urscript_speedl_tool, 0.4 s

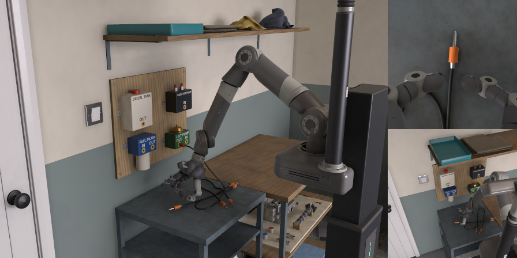R -53 757 1645, -35 91 -21, -62 -5 79, 22, tips 0 -24 158, 30 125 157, 0 22 160, -30 125 157. Camera 1600, 0 26 97, 100 1 0

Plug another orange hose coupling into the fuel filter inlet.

speedl(in_tool([0.035, 0.005, 0.093, -0.04, 0.01, 0.07]), a=5)
rq_move(218)
set_thumb([0.000, 0.000, 0.000])
set_index([0.000, 0.000, 0.000])
set_middle([0.000, 0.000, 0.000])
set_ring([0.000, 0.000, 0.000])
